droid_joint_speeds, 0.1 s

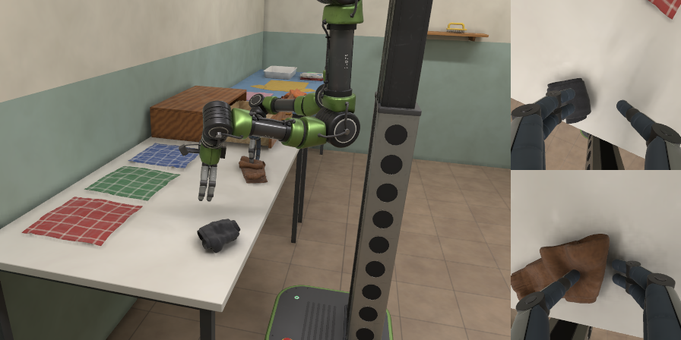R joints 25 -5 86 48 -105 67, 384 -243 24, -1 23 -97, 2 -97 -23, 45, tips 0 -32 146, 12 31 147, -12 31 147. L joints 33 -11 114 42 -101 85, 395 332 137, 13 5 -99, 36 -93 0, 59, tips 0 39 146, 12 -38 147, -12 -38 146. Torso joints 751. Base. Camera 30 1386 642, 19 -91 -37, -98 -22 3

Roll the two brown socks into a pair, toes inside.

[0.06, 0.04, -0.09, 0.10, -0.06, -0.04, 0.71, 0.000, 0.000, 0.000, 0.000, 0.000, 0.000, 0.000, 0.000, 0.000, 0.00, 0.00, 0.00, 0.00, 0.00, 0.00, 0.53, 0.000, 0.000, 0.000, 0.000, 0.000, 0.000, 0.000, 0.000, 0.000, 0.000, 0.000, 0.000, 0.00]
